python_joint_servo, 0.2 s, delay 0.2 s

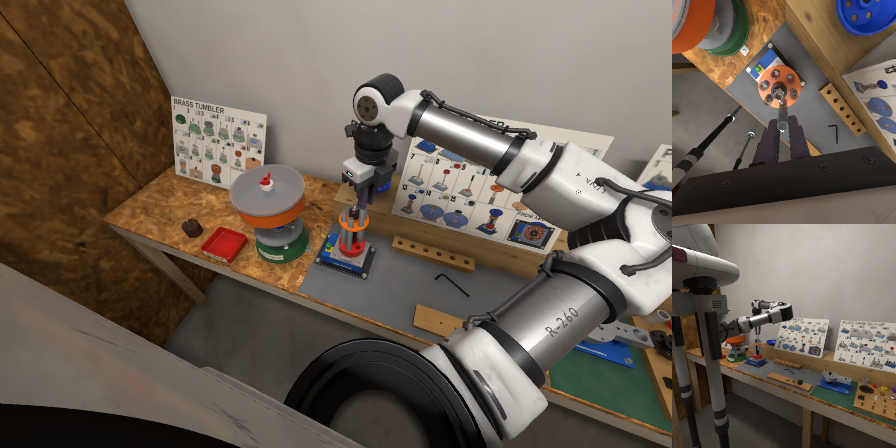R joints 45 103 -77 117 108 -96 14, 639 114 266, 0 0 -100, 87 -49 0, 14. Torso joints 657. Base. Camera 241 29 662, 60 24 -77, 37 -93 0
arm.servo_j([0.780, 1.799, -1.342, 2.040, 1.883, -1.670, 0.238])
arm.gripper.move(0.014)
torso.move(0.657)
base.move(0.000, 0.000, 0.000)

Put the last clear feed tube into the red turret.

arm.servo_j([0.784, 1.744, -1.427, 2.082, 1.795, -1.611, 0.252])
arm.gripper.move(0.009)
